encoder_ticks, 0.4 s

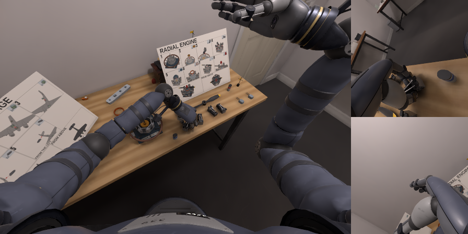R joints 42 13 9 127 76 -80 81, 454 -99 531, -11 99 5, 99 11 5, 96, tips 15 -12 123, 21 106 124, 4 106 125, -13 107 122, -28 104 102. L joints 44 8 -53 72 71 -76 -76, 508 -57 20, 16 -7 -98, 43 90 0, 19, tips 15 -29 124, 23 -64 125, 6 -64 125, -10 -40 64, -21 -39 57. Torso joints 744. Base. Head 0 54. Camera 123 0 625, 58 0 -81, 0 -100 0
2529,2195,2148,3492,2912,1132,2972,96,15,-12,123,21,106,124,4,106,125,-13,107,122,-28,104,102,2554,2144,1444,2869,2857,1189,1183,19,15,-29,124,23,-64,125,6,-64,125,-10,-40,64,-21,-39,57,744,0,0,2048,2048,2668

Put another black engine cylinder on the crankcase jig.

2529,2195,2148,3492,2912,1132,2972,96,15,-12,123,21,106,124,4,106,125,-13,107,122,-28,104,102,2567,2149,1450,2897,2862,1168,1210,4,19,-65,108,21,-44,118,5,-45,117,-10,-40,60,-20,-39,55,744,0,0,2048,2050,2668
